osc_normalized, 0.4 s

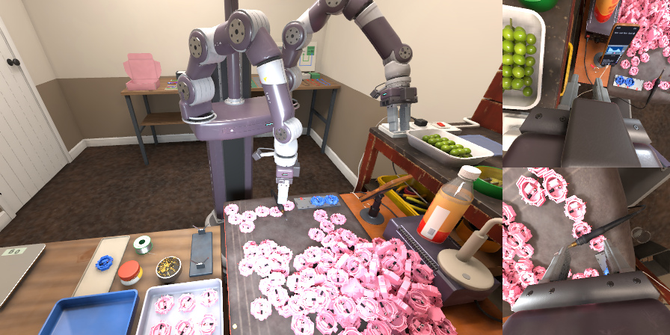R 405 -16 828, 1 1 -100, -86 52 0, 62. L 467 374 1017, 48 -15 -87, -27 -96 1, 30. Base. Camera 889 -354 1303, -76 35 -54, 42 91 0

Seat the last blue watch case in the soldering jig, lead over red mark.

[-0.086, -0.578, -0.010, 0.006, 0.000, -0.255, -0.33, 0.000, 0.000, 0.000, 0.000, 0.000, 0.000, 0.36, 0.000, 0.000, 0.000]
